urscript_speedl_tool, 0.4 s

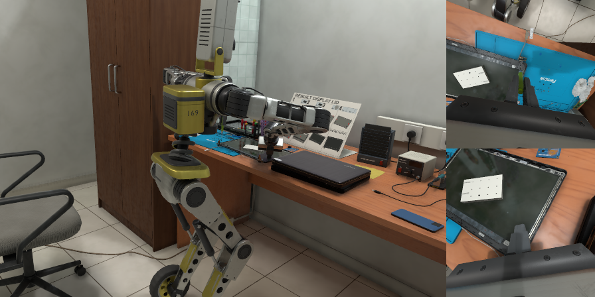R 245 548 1725, 7 78 62, 99 2 -14, 0. L 16 436 1906, -2 100 2, -72 -2 69, 10. Base. Camera 1320, 1 29 96, 100 -4 0

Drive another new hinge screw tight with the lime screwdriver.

speedl(in_tool([0.000, 0.000, 0.000, 0.00, 0.00, 0.00]), a=5) # right
rq_move(255) # right
speedl(in_tool([-0.001, -0.002, 0.000, 0.01, -0.01, -2.25]), a=5) # left
rq_move(255) # left
set_base([0.000, 0.000, 0.000])
